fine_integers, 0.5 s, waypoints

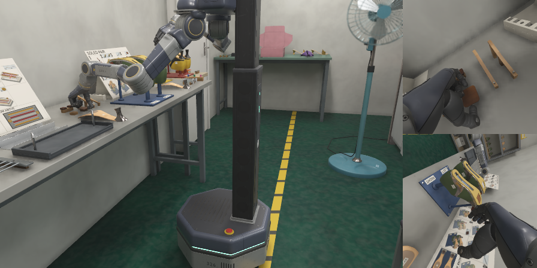R 464 -308 1123, 50 0 -86, 0 100 0, 70, tips 15 4 124, 21 89 125, 4 89 125, -13 90 122, -27 90 109. L 632 256 857, 0 -13 -99, -100 -1 0, 30, tips 16 -16 107, 16 -78 108, 7 -43 74, -10 -41 66, -21 -39 59. Base. Camera -380 1421 1203, 31 -89 -32, -95 -32 -3
46373,-30797,112310,-35,26128,39,6997,1477,409,12399,2110,8910,12539,450,8902,12539,-1253,8985,12193,-2706,8960,10904,63234,25630,85686,21583,-21423,1410,2981,1608,-1583,10693,1593,-7814,10766,661,-4315,7443,-964,-4077,6597,-2102,-3941,5921,0,0,0

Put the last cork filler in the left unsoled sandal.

46373,-30811,112306,-34,26130,41,7038,1482,408,12396,2105,8967,12533,453,8889,12539,-1244,9055,12187,-2745,9150,10896,63243,25632,85726,21587,-21420,1414,1904,1693,-2233,10595,1737,-6887,10773,662,-4317,7410,-968,-4079,6562,-2162,-3949,5865,5,-1,0
